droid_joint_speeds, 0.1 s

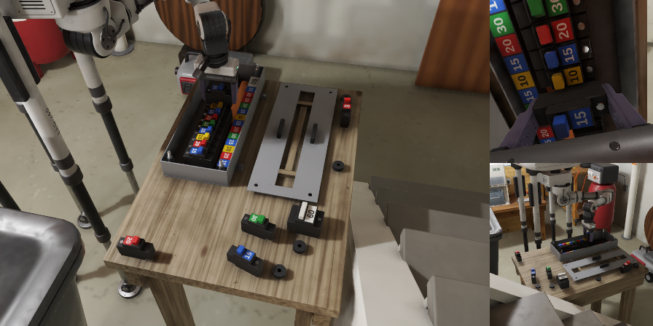R joints -71 89 85 140 87 94 31, 550 5 81, 0 0 -100, -98 18 0, 75. Torso joints 603. Base. Camera 711 -937 856, -7 67 -74, 100 7 -4

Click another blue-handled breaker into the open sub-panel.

[0.01, -0.10, 0.30, 0.00, 0.30, -0.12, -0.01, 0.41, 0.000, 0.000, 0.000, 0.00]
